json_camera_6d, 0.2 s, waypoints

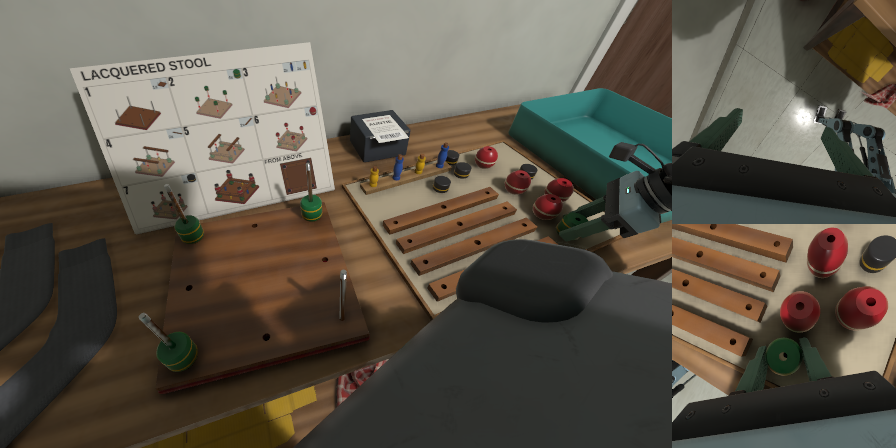R 453 3 590, -42 39 82, 55 -61 57, 44. L -535 420 26, 0 68 73, 78 -46 43, 110. Base. Head -39 47. Camera 462, 0 -68 -73
{"right": {"position": [0.453, 0.003, 0.590], "rotation": [-0.726, -0.686, -0.041, 0.546, -0.611, 0.573], "gripper": 0.044}, "left": {"position": [-0.535, 0.420, 0.026], "rotation": [-0.629, -0.568, 0.531, 0.777, -0.459, 0.430], "gripper": 0.110}, "base": [0.000, 0.000, 0.000], "head": [-0.679, 0.819]}

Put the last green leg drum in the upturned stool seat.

{"right": {"position": [0.453, -0.005, 0.582], "rotation": [-0.726, -0.687, -0.041, 0.546, -0.611, 0.573], "gripper": 0.030}, "left": {"position": [-0.535, 0.419, 0.026], "rotation": [-0.629, -0.568, 0.531, 0.777, -0.459, 0.430], "gripper": 0.110}, "base": [0.000, 0.000, 0.001], "head": [-0.678, 0.819]}
